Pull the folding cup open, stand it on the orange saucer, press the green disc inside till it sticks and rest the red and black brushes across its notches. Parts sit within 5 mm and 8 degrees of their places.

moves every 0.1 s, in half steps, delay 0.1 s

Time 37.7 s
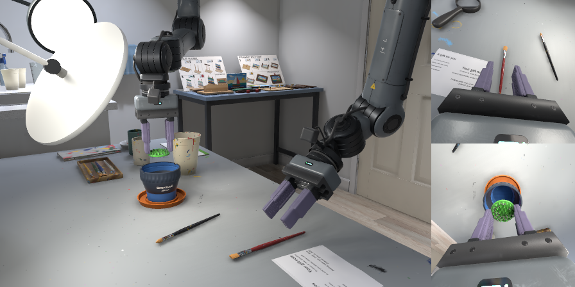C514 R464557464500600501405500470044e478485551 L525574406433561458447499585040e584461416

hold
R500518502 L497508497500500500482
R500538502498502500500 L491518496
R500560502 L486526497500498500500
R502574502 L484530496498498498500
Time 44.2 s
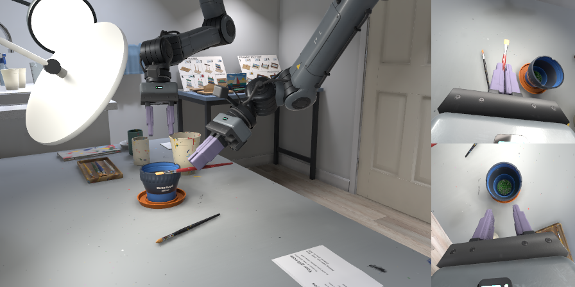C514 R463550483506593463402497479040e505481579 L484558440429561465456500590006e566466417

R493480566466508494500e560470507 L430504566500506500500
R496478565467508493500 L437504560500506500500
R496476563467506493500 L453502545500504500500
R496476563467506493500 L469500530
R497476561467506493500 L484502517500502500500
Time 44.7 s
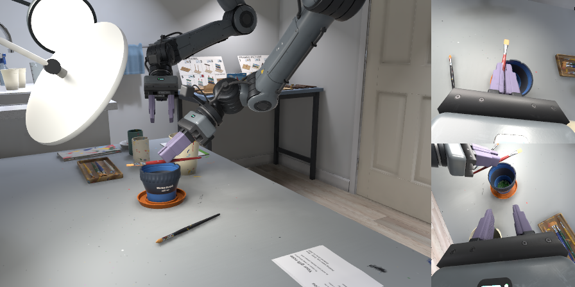C514 R461544501507576436401497487040e520473584 L466559457427561469461500592006e552473426

R495478556469506493500
R495484542477506495500
R498490526484504496500
R499494512490500498500
R497498503496500499500
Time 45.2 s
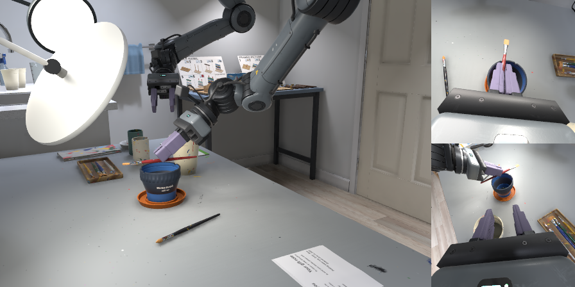C514 R460539514506559420400500492040e520470594 L464559459427561469461500592006e551474428

hold
hold
L500512500500500498500
L500524498
L500524500
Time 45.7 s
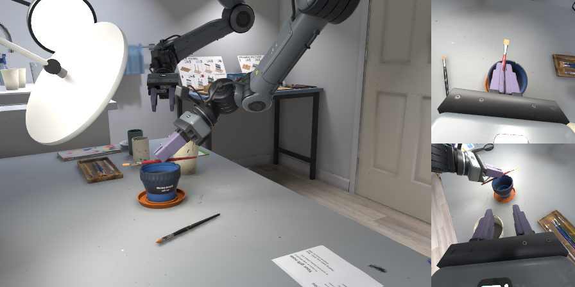C514 R460538515507557418400500492040e519470594 L464560459427561469461500592006e551474428

L500516500500500500512
L498508500
hold
hold
L502498500
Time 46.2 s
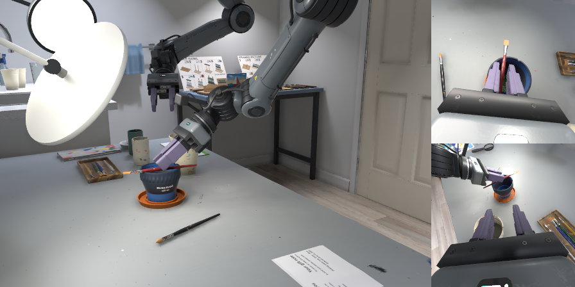C514 R460538515507557418400500492040e519470594 L464564458427562469461500592018e550475430

L504488501
L508474500
L518466486500494500500
L530468468500488500522
L541484444500480500500
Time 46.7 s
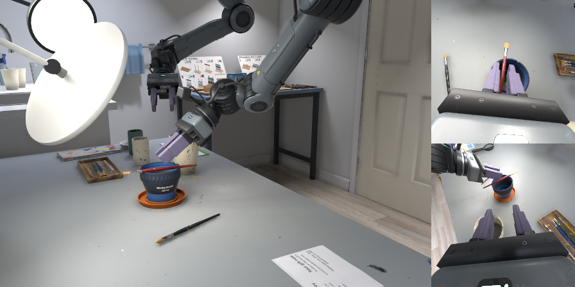C514 R460538515507557418400500492040e519470594 L466559457428562468460500592018e552473427

L550502423500472500500
L554510414500468500500e530492486
L555514412500468500500
R500500500 L551526417500470500500
L549540427500474500500
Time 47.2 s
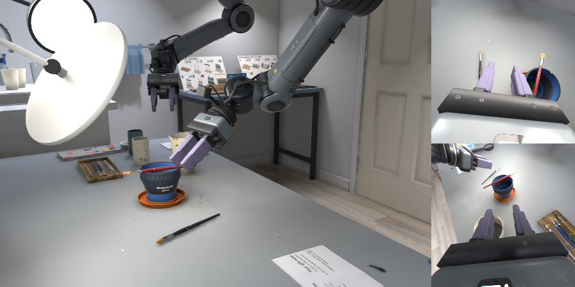C514 R460538515507557418400500492040e519470594 L480559437438562452438500579040e561471423

L533552452498482500500
L518560473498490500500
L504550493500496500500
L502534498
L500516500
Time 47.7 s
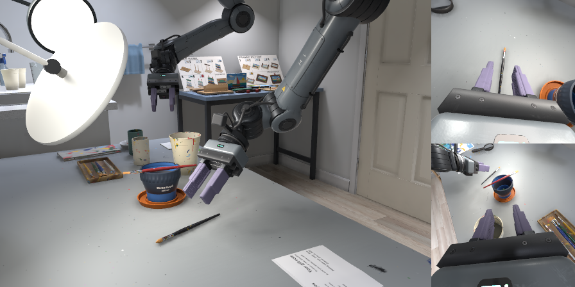C514 R460538515507557418400500492040e519470594 L488572425446562443427500569040e563474428

hold
hold
hold
hold
hold
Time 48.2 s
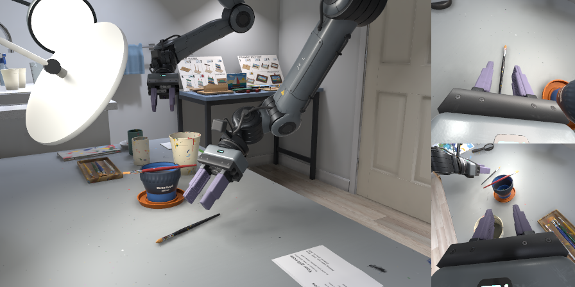C514 R460538515507557418400500492040e519470594 L488574425446562443427500569040e563475429

L498500502
hold
hold
hold
L494514492500500500482
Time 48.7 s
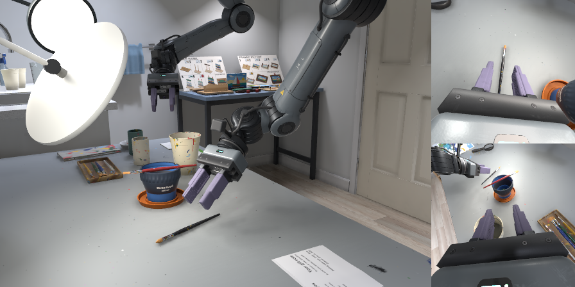C514 R460538515507557418400500492040e519470594 L487574426446562443427500569040e562475430

L487528487
L483534486
L484536488500500502500
L490532492
L497524497
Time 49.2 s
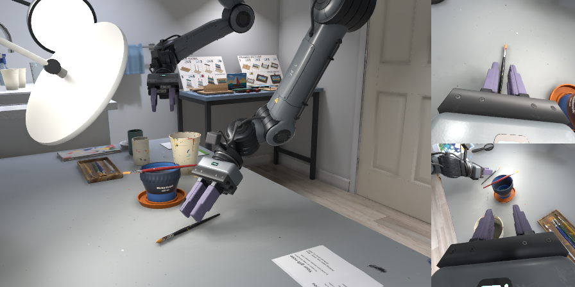C514 R460538515507557418400500492040e519470594 L484581422446561442427500569022e558478435

L502514500
hold
hold
L498498500500500500478
hold
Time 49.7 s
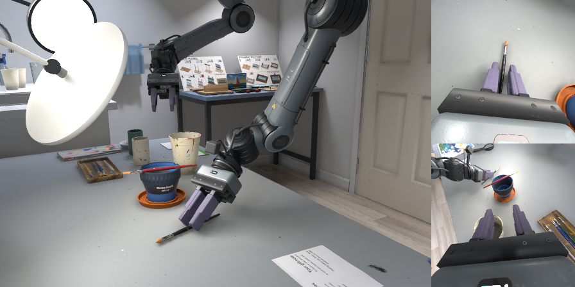C514 R460538515507557418400500492040e519470594 L484585422446561443427500569022e557479438

L500500500
hold
hold
L500500500
L500498500
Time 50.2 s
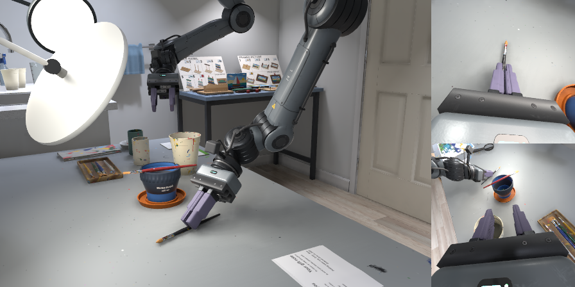C514 R460538515507557418400500492040e519470594 L484585422446561443427500569006e557479438

L500486500
L500468498
L500446498e515476450
L500428500
L498412502
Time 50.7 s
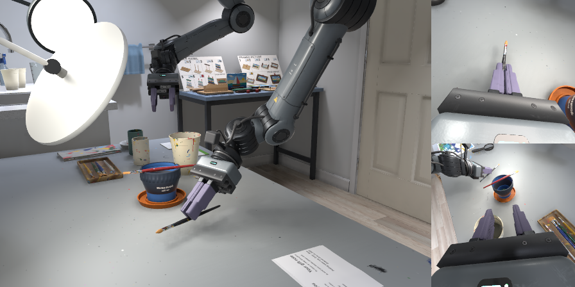C514 R460538515507557418400500492040e519470594 L484578422446561443427500569006e559476431

L494406509500502500500
L477428538500510500500
L462458569500520500500
L453484592500524500500
L449498597500526502500
